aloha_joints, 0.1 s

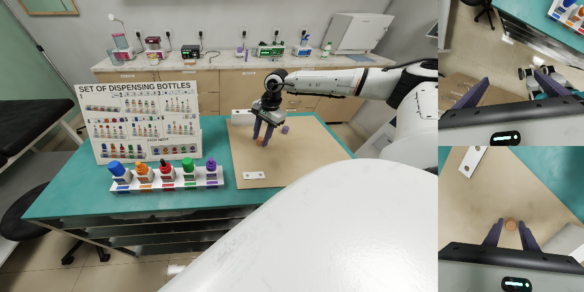R joints 112 79 -123 98 -87 78 109, 409 -473 31, 0 0 -100, 100 -3 -1, 45. L joints 123 71 -91 121 115 -110 54, 330 310 250, 0 0 -100, 0 -100 0, 128. Torso joints 371. Base. Head -36 46. Camera 135 -47 481, 56 -41 -72, -59 -81 0
[2.139, 1.234, -1.586, 2.107, 2.015, -1.911, 0.950, 1.00, 1.947, 1.377, -2.148, 1.707, -1.524, 1.360, 1.900, 0.35, 0.371, 0.000, 0.000, 0.000, -0.627, 0.803]

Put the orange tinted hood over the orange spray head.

[2.138, 1.234, -1.586, 2.107, 2.015, -1.911, 0.950, 1.00, 1.943, 1.377, -2.149, 1.707, -1.527, 1.354, 1.901, 0.35, 0.371, 0.000, 0.000, 0.000, -0.627, 0.803]
